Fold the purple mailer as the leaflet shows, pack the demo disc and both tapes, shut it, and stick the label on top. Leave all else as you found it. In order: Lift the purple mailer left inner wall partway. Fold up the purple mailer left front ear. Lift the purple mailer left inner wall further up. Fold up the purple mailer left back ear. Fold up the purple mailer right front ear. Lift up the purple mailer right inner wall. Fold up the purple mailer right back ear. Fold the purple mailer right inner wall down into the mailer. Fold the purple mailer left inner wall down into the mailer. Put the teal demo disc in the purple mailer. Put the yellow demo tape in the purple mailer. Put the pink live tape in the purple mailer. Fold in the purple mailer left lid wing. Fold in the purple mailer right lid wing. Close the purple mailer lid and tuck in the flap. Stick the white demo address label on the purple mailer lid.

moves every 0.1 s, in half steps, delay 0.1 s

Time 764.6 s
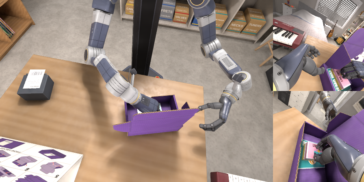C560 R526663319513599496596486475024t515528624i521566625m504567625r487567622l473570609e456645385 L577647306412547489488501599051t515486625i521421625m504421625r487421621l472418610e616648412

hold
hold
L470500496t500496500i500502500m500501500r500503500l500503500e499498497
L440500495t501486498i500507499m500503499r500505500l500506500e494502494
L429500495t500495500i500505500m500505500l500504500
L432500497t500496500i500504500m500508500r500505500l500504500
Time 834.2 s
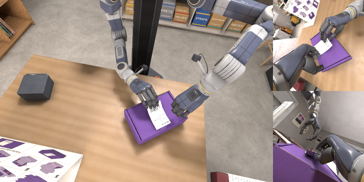C560 R530651323550547427527412462027t515524624i520566625m503566625r488564621l473566610e483658444 L553644316512599507588486546031t515476624i521430626m504430626r487430621l472428609e626581372

L435544480500498500500
Rt500498500 L463544492
Rt500501500 L488542500
Rt500503500i500499500m501500500 L499532502
Rt500504500 L501524503
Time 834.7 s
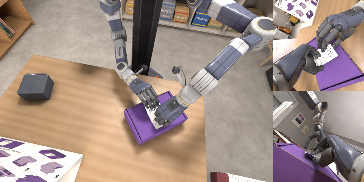C560 R530651323550547427527412461036t515517624i520569626m503568626r487568622l472571610e483658444 L541656313512599507587486547031t515476624i521430626m504430626r487430621l472428609e618588367

Rt500505500 L502514501e497504498
Rt501506500 Li499498500e498498499
Rt501506500
Rt501506500 Li499496501m499497501
Rt501505500
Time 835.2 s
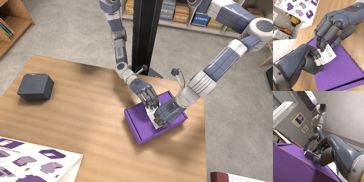C560 R530651323550547427527412462031t515522624i520568626m504568626r487568622l472571610e483658444 L541656312511599506587487547028t515476624i521433624m504432625r487430621l472428609e618588367

L505510503m500496501
R498498503t501504500 Li500495501m500496501
R486498512500498500500 Li500494502m500495501
R472498520500494500500
R464496525500492500500t500505499 Li500494502
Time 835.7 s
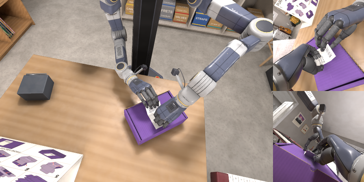C560 R528651324551547428527412462031t516522625i520568626m504568626r487568622l472571610e485658446 L541656313511599507588488547030t515476624i521432625m504431625r487430621l472428609e619588367

R459494526500490500500t499506498 L506512501i499494501
R448486525500488500500 Li499494501m500498502
R437476520500484500500t498506498 L506510501
R426468514502478501500t498507498 L504498509
R416462508503476502500t498503498i501504500m500503500r500504500l500504500 L500486519m500500501
